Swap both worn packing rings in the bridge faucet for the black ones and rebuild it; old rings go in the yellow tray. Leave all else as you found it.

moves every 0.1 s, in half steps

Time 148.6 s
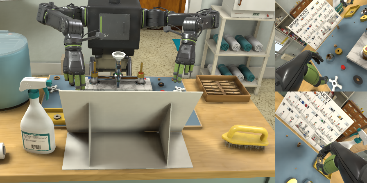C530 R455655515500600501520501402018t514530624i524561625m506564626r490543556l478542551e410614604 L555657558500600500525500597051t515486625i524420626m506420625r490460566l479461560e598620647

R446562455498514501500t501516496m499490496
R459552466498512501500t501516495i499495498
R471536478498510501500m500490496
R485518488498508501500t500510497i499497499m500492497
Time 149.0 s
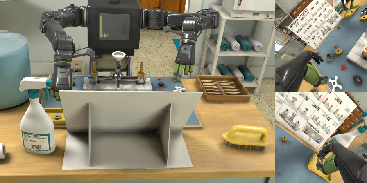C530 R446666507500600500511500401017t514530624i524561625m506564626r490543556l478542551e413622601 L555657558500600500525500597051t515486625i524420626m506420625r490460566l479461560e598620647

hold
Rt500512497
hold
R497498503t500513496
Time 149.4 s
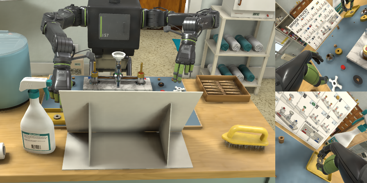C530 R446667506499600500510500400018t514530624i524562625m506564626r490543556l478542551e414623601 L555657558500600500525500597051t515486625i524420626m506420625r490460566l479461560e598620647

R497508503
R497526503
R497536503
R499534503i500496499m500491496
